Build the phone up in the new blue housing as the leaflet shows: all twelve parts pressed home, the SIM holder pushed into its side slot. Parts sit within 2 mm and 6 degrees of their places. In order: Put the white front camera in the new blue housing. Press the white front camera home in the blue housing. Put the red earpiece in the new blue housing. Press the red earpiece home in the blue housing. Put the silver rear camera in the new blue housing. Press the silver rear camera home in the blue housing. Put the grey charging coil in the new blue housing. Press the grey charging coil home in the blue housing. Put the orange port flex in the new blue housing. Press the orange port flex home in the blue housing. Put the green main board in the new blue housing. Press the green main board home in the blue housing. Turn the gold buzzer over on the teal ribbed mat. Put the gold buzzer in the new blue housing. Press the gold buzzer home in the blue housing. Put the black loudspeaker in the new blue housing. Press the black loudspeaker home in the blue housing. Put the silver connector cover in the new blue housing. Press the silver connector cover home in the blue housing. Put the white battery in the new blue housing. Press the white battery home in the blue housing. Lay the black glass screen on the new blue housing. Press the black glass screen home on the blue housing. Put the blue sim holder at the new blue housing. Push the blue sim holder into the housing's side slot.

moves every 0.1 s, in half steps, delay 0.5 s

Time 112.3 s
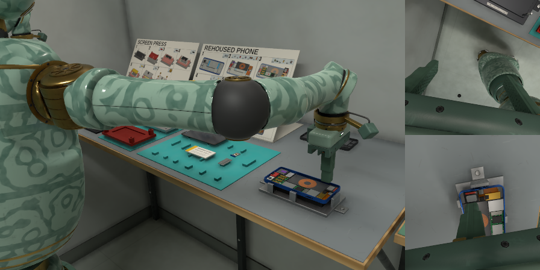C522 R560604426501600499440500420010e510542375 L350566550500600501582500443110e285539533

R419500573499436502500e515492540
R419500571499436502503e515490547
R419498573501436503500
R419498571501438503500
R425500567500438500500
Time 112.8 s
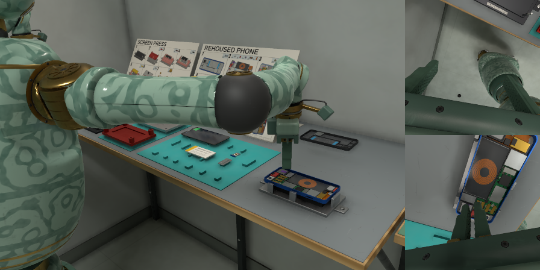C522 R540604445501600499492500400013e512540380 L350566550500600500582500443110e286539533

R434502557500444500503
R446512546501456503500
R460522534501472503500
R478528518500486500500
R491524510
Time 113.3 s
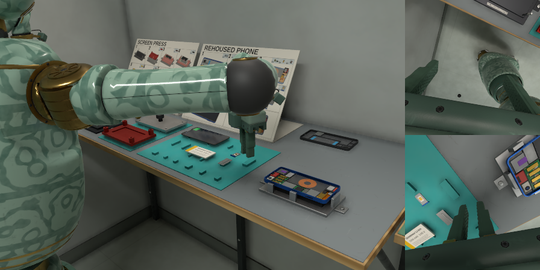C522 R519604464500600500548499412016e516538395 L350566550500600501582500443110e286539533

R497516501
R498506499502500501500
hold
hold
R501508498500500500497
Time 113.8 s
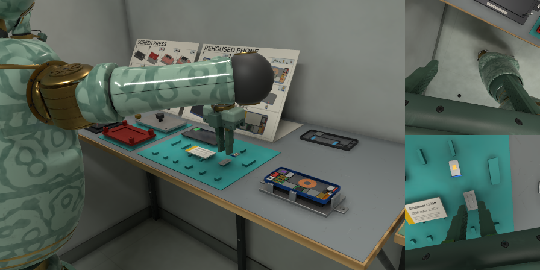C522 R508608474500600499571500430019e517539403 L350566550500600500582500443110e286539533

R503518499500500500497
R503520499
R500518500
hold
hold
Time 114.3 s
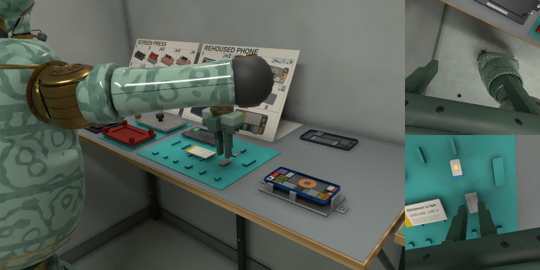C522 R508610474500600500572500430019e517540404 L350566550500600500582500443110e286539533

hold
R500500500500500500496
hold
hold
hold
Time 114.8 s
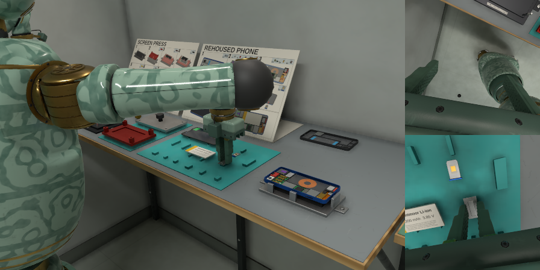C522 R508615474500600500572500430016e517541404 L350566550500600500582500443110e286539533

R498498499500500500496
hold
hold
R501500498
R501500498500500500497
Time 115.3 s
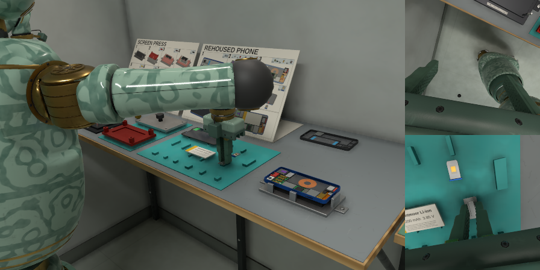C522 R508615474500600500572500430012e517541404 L350566550500600500582500443110e286539533

R500500500500500500506
hold
hold
hold
hold
hold
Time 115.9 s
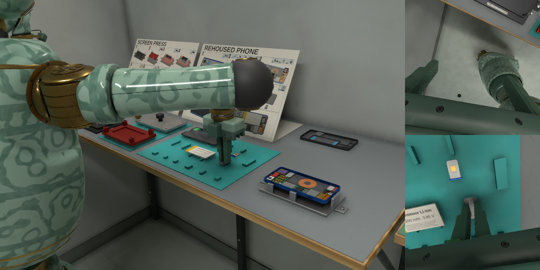C522 R508615474500600500572500430008e517541404 L350566550500600500582500443110e286539533

R501482498
R501464496
R507450490
R517450478
R538466453
R555486431
R565498418
R570500415
R570500417
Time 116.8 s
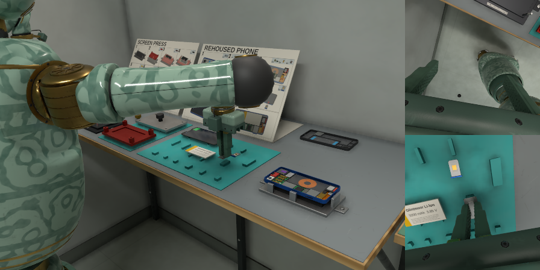C522 R509608473500600500572500430008e517539402 L350566550500600500582500443110e286539533

R568500416
R562502423
R557506432498502499500
R540510454
R520512475
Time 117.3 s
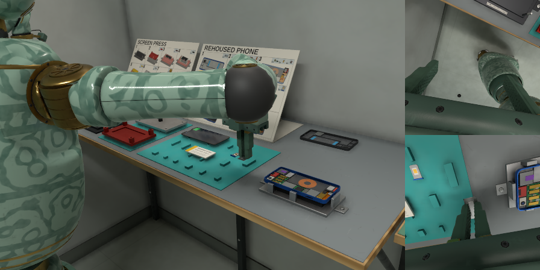C522 R525604454499600500572501430008e512541381 L350566550500600500582500443110e286539533

R507508490
hold
R500500500
hold
hold
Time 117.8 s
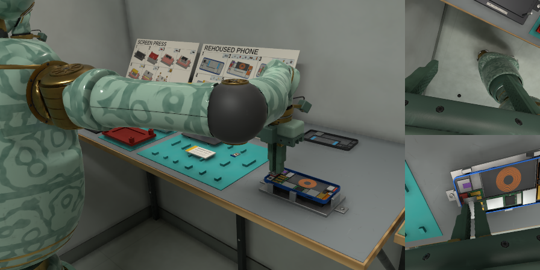C522 R538605437499600500571500430008e508543372 L350566550500600500582500443110e286539533

hold
R499506502500498500500
R499510502
R499512502
R500508500
R500504500
R498502499502500501510
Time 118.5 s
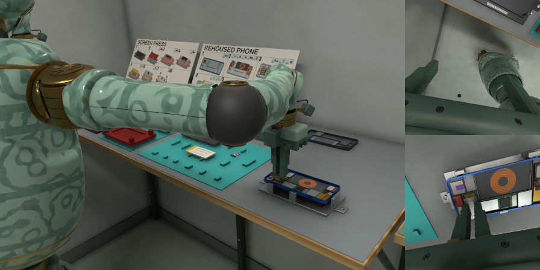C522 R539607436500600499571500430008e508543372 L350566550500600500582500443110e286539533

R498500499500500500505
R499500497500500500500
R500498500
hold
R500494500
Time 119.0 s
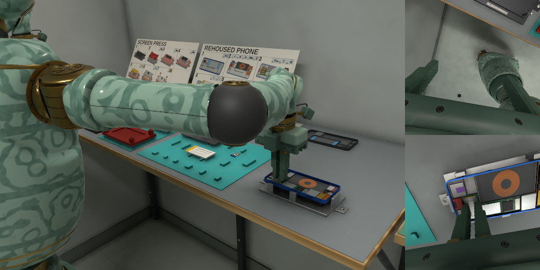C522 R539609437500600499572500430008e509543372 L350566550500600500582500443110e286539533

R500490500
R498492499
R499496497501502498500
hold
hold
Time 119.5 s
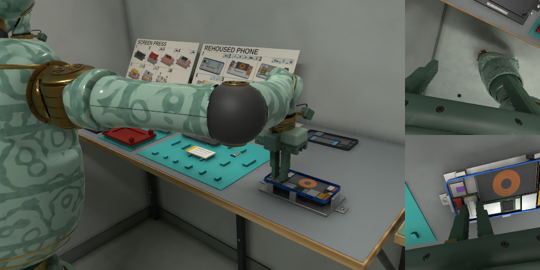C522 R539609437499600500572500430013e508543372 L350566550500600500582500443110e286539533

hold
R500500500500500500487
hold
hold
R498498499
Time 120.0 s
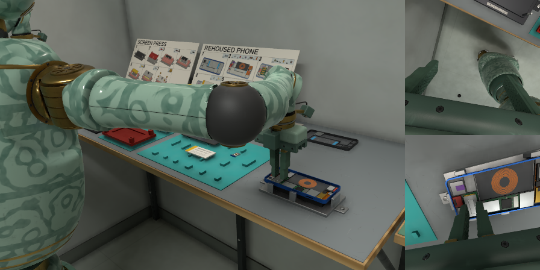C522 R539608436500600500571500430013e508543371 L350566550500600500582500443110e286539533

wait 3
R500502500
R500506500
R500510500
R500512500
R500512500
R500516500
